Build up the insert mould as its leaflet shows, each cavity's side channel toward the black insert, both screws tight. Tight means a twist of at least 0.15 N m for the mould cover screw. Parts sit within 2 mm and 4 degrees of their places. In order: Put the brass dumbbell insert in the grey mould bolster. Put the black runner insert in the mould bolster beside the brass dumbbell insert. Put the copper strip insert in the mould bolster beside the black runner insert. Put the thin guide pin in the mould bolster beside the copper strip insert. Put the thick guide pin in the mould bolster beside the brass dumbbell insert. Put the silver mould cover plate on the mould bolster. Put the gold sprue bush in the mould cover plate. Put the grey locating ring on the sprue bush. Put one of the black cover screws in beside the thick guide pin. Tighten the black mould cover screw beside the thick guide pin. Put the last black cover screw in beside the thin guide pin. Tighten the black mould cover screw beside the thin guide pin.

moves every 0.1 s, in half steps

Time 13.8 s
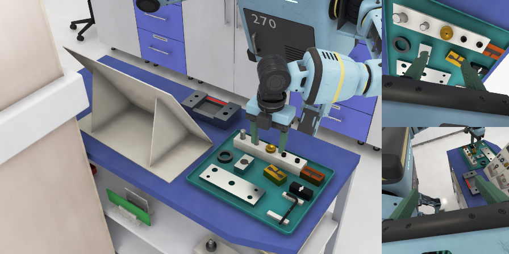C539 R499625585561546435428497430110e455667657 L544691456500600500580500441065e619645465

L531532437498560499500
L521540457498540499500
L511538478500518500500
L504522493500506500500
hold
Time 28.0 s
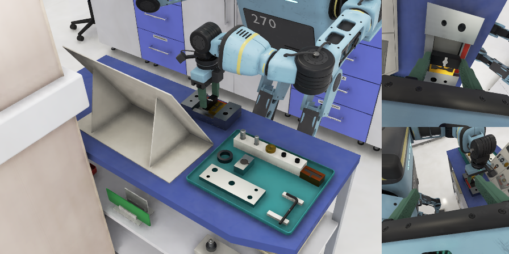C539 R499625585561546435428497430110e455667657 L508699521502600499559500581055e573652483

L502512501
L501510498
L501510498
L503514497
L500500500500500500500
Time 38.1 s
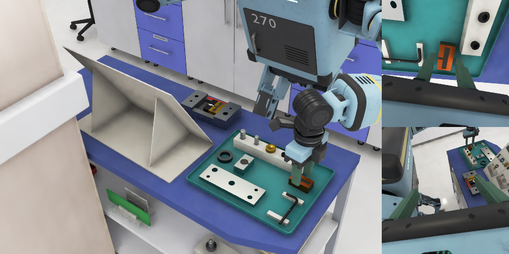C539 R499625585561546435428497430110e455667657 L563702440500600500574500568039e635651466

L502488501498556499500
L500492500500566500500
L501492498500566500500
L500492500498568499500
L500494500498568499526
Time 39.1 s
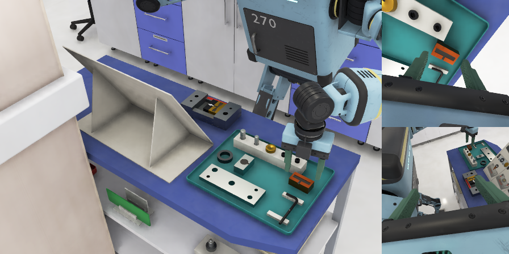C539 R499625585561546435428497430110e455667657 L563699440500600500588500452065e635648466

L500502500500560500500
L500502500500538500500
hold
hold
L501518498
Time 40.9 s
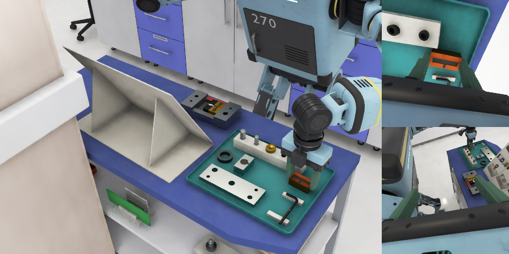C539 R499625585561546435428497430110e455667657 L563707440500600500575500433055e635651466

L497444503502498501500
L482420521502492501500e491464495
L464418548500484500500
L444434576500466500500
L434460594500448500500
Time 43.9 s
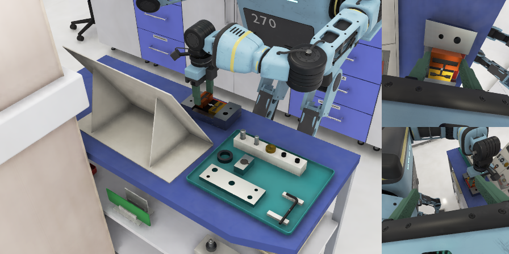C539 R499625585561546435428497430110e455667657 L503699524502600500559499580055e569652487

L500510500
L500510500
L500510500
L500510500
L500510500
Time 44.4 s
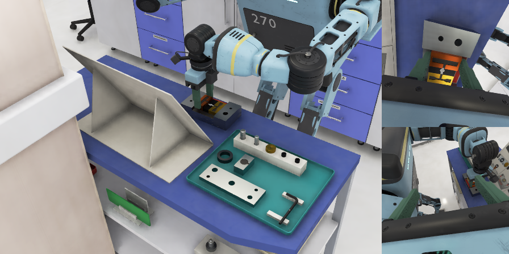C539 R499625585561546435428497430110e455667657 L503702524502600499559499580055e569653487

L500510500
L500508500
L500504500
hold
hold
L500502500500500500514
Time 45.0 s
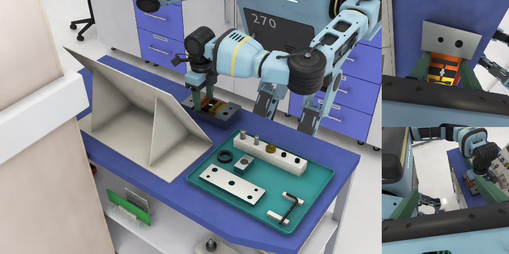C539 R499625585561546435428497430110e455667657 L503703524502600500559499580055e569654487

L500500500500502500509
hold
L502498501500500500500
hold
hold
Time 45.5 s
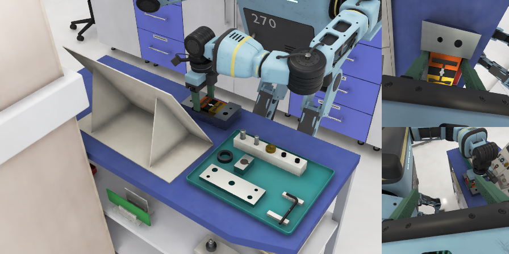C539 R499625585561546435428497430110e455667657 L503703524502600500560499580064e569654487

hold
L500476497
L507452492
L526440473
L553446448
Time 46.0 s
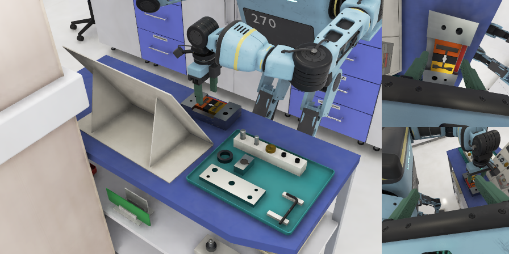C539 R498625585561546435428497430110e455667657 L507693520502600500560499580064e571650484

L570460428e577474442
L579476421503496503500e593468438
L570488428511480515500e616488439
L557494441519464530460
L546494450521454540500
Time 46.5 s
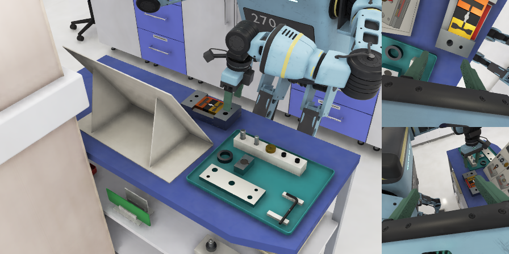C539 R499625585561546435428497430110e455667657 L525688502485599508544500590064e599647469

L540496450520452544500
L538496451515450547500
L539494449511450549500
L539494446508452549500
L538496443502452549500
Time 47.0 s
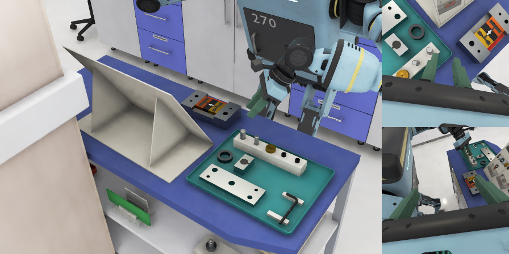C539 R499625585561546435428497430110e455667657 L536687488441581500499500600024e638655467

L540500442496450550500
L542504446495454546500
L534514458494468532500
L525522471494482519500
L512518484498492509500
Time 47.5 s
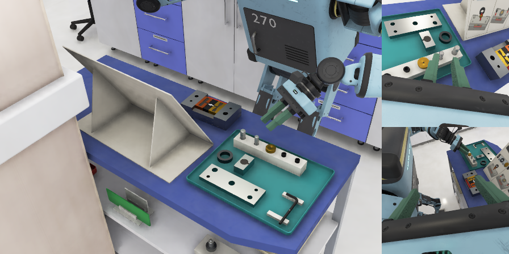C539 R499625585561546435428497430110e455667657 L545690476423559475469500595024e662658476

hold
hold
hold
L481506491498498499500e478506489
L463512484
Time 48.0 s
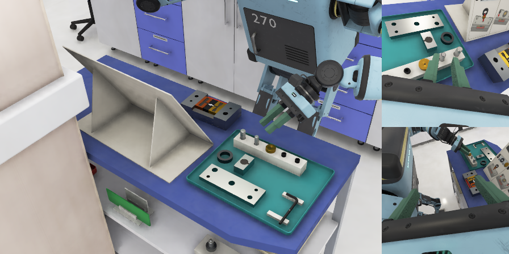C539 R499625585561546435428497430110e455667657 L542692475424559474467500595024e661658476

L460524482500498497500
L471532485
L485534493
L496526499
L500516500
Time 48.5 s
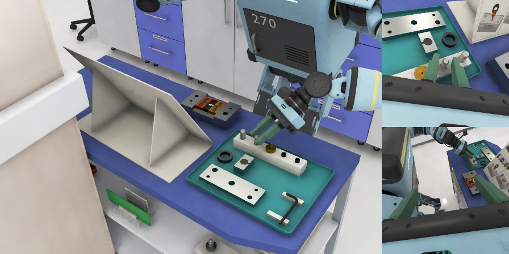C539 R499625585561546435428497430110e455667657 L537699472425560473467500594024e654664474

hold
hold
L502498501500498500475
hold
L500500500500500500500
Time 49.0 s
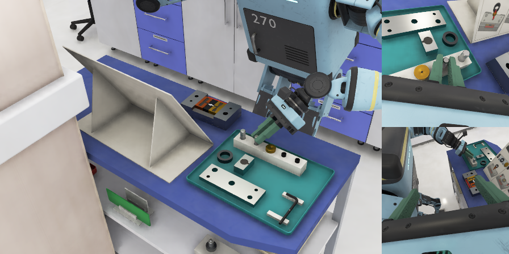C539 R499625585561546435428497430110e455667657 L537699472425560473466500594011e654664475

hold
hold
hold
L500480500
L499456502
L492430509
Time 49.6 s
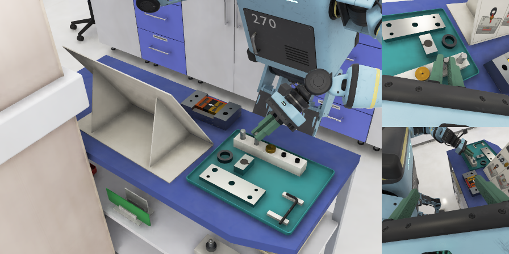C539 R499625585561546435429497430110e455667657 L537695472425560473466500594010e654663474

L485422527500504500500e475474483
L467434559500514500500e456484480
L452456586500524500500e438500480
L445476600500532500500e427512484
L445488603500534500500e423516489
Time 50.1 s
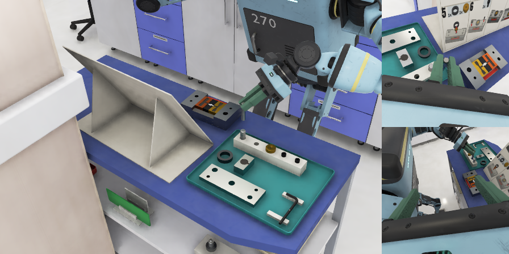C539 R499625585561546436429497430110e455667657 L527680489422560485482500598010e641661469

L445494603500534500500e419516493
L445500603502534501500e415516498
L446504604502534501500e414516502
L446508604500532500500e411518508
L452514596500530500500e419518514
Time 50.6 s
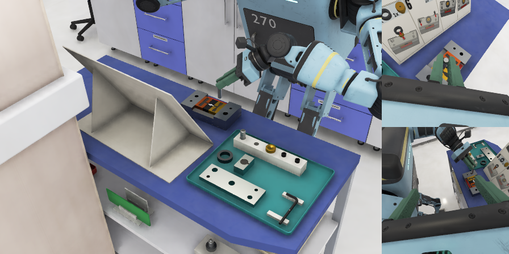C539 R499625585561546436428497430110e455667657 L512681517421560510513500599010e617665469

L459524584500526500500e432520518
L473532556500516500500e460524516
L486534528e484524512
L496524510502502501500
hold
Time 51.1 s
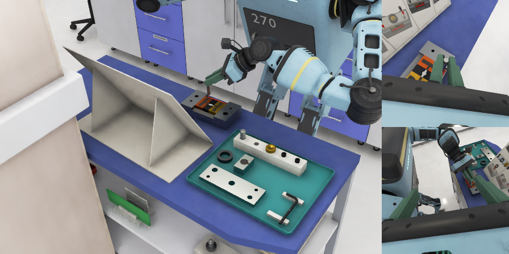C539 R499625585561546435428497430110e455667657 L506688530423560521526500597010e607671473

hold
hold
L483500501
L466500505
L459500507
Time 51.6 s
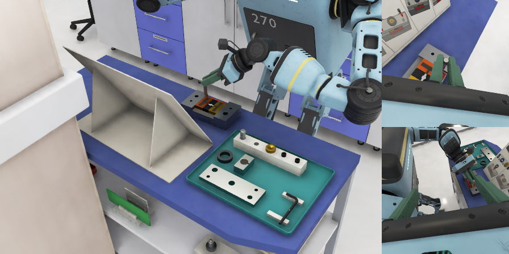C539 R499625585561546435428497430110e455667657 L502688531423560521526500597010e604671474

L462502507
L475506505
L485510503
hold
hold
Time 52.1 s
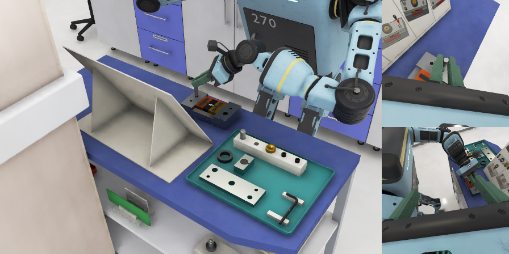C539 R499625585561546435428497430110e455667657 L496690532423560521526500597010e599672476

hold
L500504500
L500508500
L500510500
L501512498
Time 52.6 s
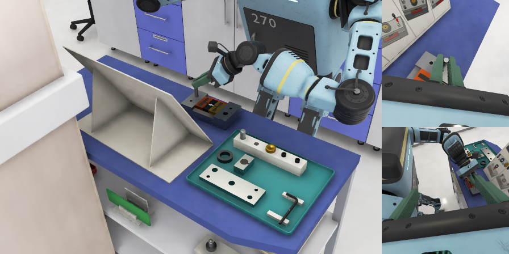C539 R499625585561546435428497430110e455667657 L496691532423560521526500597010e599673476

L500516497
L500514497
L501512498
L501512498
L500512497
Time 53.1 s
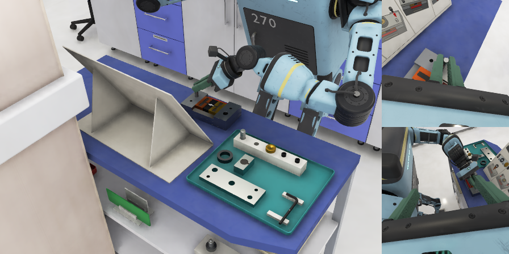C539 R499625585561546435428497430110e455667657 L496695532423560521526500597010e600675477

L500512497e501500498
L501512498e501500498
L501512498
L500512497
L500512497
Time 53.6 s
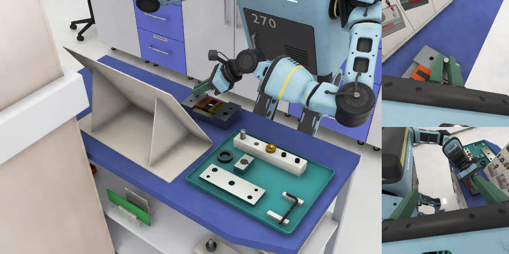C539 R499625585561546435428497430110e455667657 L496698532423560521526499597010e601676477

L501512498
L501510498
L501506498
hold
hold
L501502498500500500514
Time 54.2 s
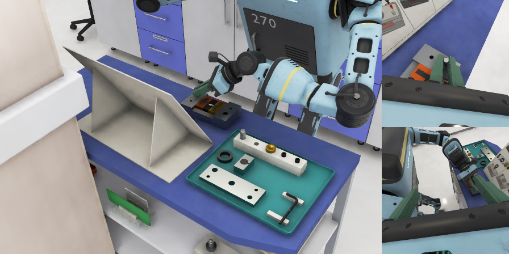C539 R499625585561546435428497430110e455667657 L496699532423560521526500597010e601677478

L501500498
L500498500
hold
hold
hold
hold
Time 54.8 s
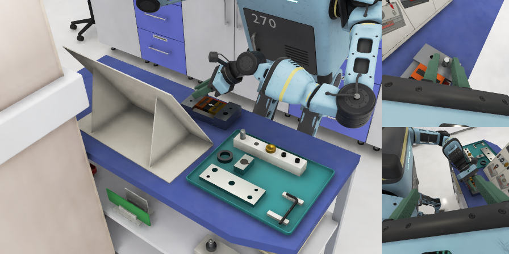C539 R499625585561546435428497430110e455667657 L496699532423560521526500597024e601677477

L500476500
L504452495
L522446471500496500500
L545454441500490500500e553462469
L564466417500480500500e580468469
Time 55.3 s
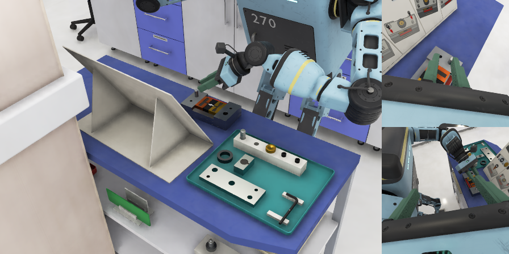C539 R498625585561546435428497430110e455667657 L503687523421560517521500598024e606671473

L571480406500472500500e595480476
L573494404500470500500e601486487
L574498403500468500505e604484493
L574500403500468500500e603480500
L575504401500468500500
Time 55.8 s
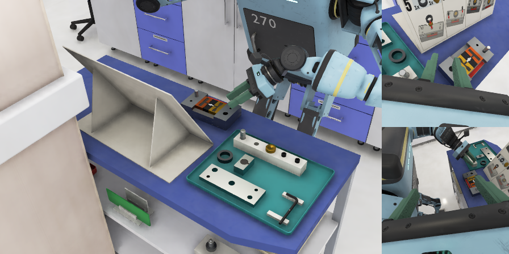C539 R499625585561546435428497430110e455667657 L523686498420559493492500600029e634666470

L570506407500470500500
L565514416498474499500
L547524440498484499500
L529530464500492500500
L513520485500498500503
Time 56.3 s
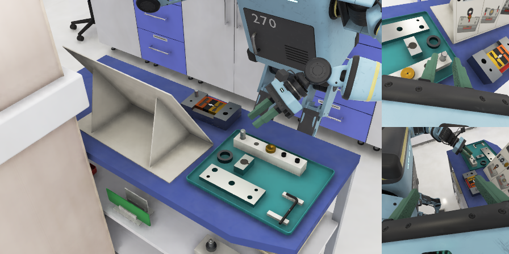C539 R499625585561546435428497430110e455667657 L536691481422559480476500597029e653662474

hold
L499502502500500500494
hold
L500500500
hold
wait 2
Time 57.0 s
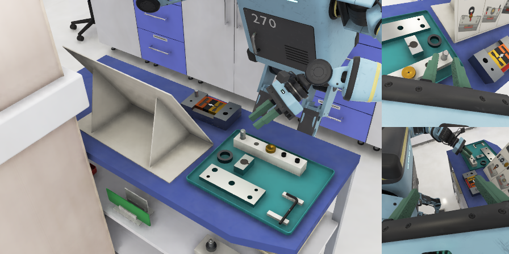C539 R499625585561546435428497430110e455667657 L536691481422559480476500597026e654662474

L480504496e477504493
L460512492e459512489
L457522492
L468530494
L486532498
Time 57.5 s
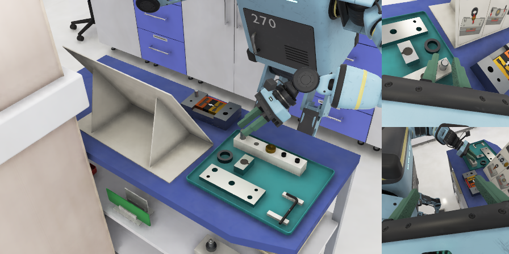C539 R498625585561546435428497430110e455667657 L528696479422560480476500597026e646666472

L497526500500500500500
L500514500
hold
L500500500
L500500500500500500480
hold
L500500500
hold
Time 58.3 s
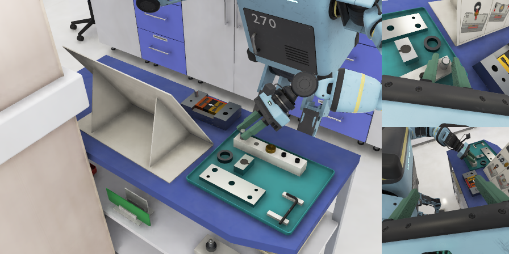C539 R499625585561546435428497430110e455667657 L528699479422560480476500597026e646668473

hold
hold
hold
hold
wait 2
L500478500
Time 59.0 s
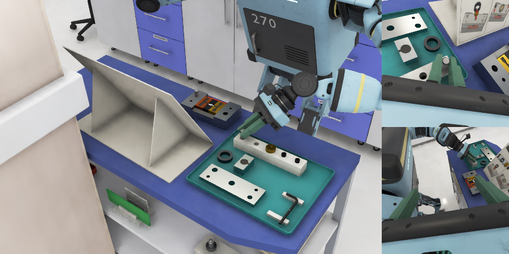C539 R499625585561546435428497430110e455667657 L528699479422560480476500597013e646668473

L500452500
L499426507500502500500
L500416524500508500500e489460485
L497428561500522500500e486464485
L497458595500534500500e482482490
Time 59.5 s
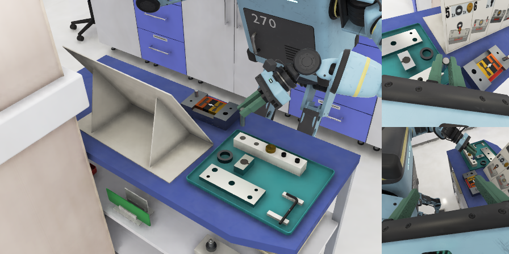C539 R499625585561546435429497430110e455667657 L528682486421560486483500599013e644660470

L496496608502538501500e481504497
L499520599502536501500
L499538565502526501500
L501542530500514500500
L501528508
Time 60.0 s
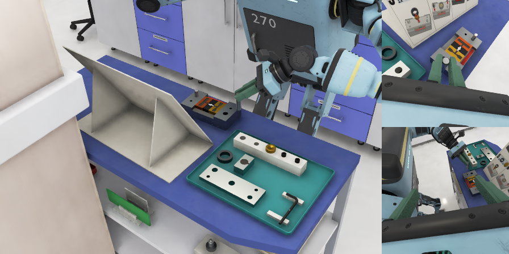C539 R499625585561546435428497430110e455667657 L527686506420559507509500600013e640664470

hold
L500500500
hold
L497500500
L483500501
L468500504
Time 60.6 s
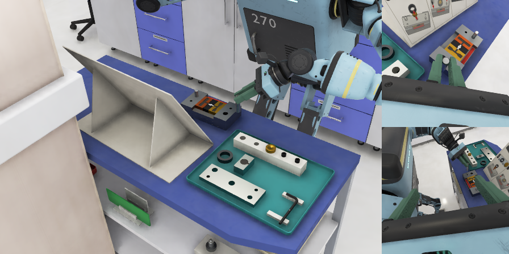C539 R499625585561546435428497430110e455667657 L526688507420560508510500599013e639665470

L459500504
L461504503
L472508502
L485510503e484504500
hold
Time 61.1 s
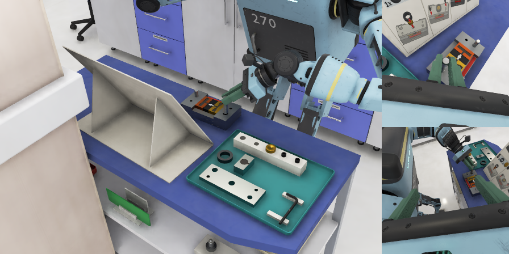C539 R499625585561546435428497430110e455667657 L517690507420560508510500599013e630668470

hold
hold
L500502500
L500508500
L500512500
L500512500
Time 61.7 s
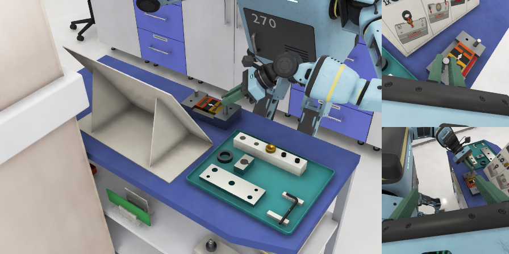C539 R499625585561546435428497430110e455667657 L517691507420560508510500599013e630669470

L500514500
L500512500
L500510500
L500510500
L500512500
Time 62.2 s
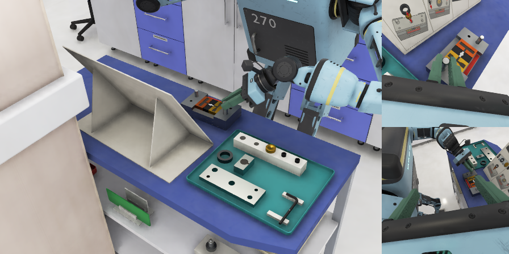C539 R499625585561546435428497430110e455667657 L517694507420560508510500599013e630670471

L500512500
L500510500
L500510500
L500510500
L500512500
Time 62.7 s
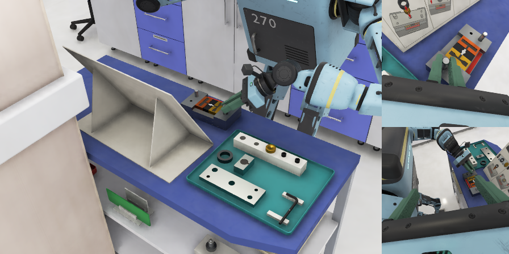C539 R499625585561546435428497430110e455667657 L517697507420560508510500599013e631672472

L500512500
L500510500
L500506500
hold
hold
